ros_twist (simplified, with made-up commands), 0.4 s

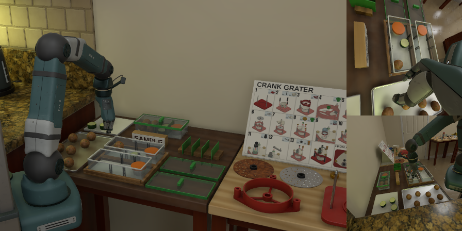R 374 338 103, 4 55 -83, -15 -82 -55, 26, tips 15 19 124, 15 75 125, 6 44 74. Base. Camera -136 -1217 797, 43 82 -38, 89 -46 -1

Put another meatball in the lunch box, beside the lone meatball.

twist: {linear: {x: -0.066, y: 0.186, z: -0.035}, angular: {x: -0.21, y: 0.05, z: -0.32}}
gripper: {position: 0.026}
thumb: {thumb_x: 0.000, thumb_y: 0.000, thumb_z: 0.000}
index: {index_x: 0.000, index_y: 0.000, index_z: 0.000}
middle: {middle_x: 0.000, middle_y: 0.000, middle_z: 0.000}
cmd_vel: {linear: {x: 0.000, y: 0.000}, angular: {z: 0.000}}
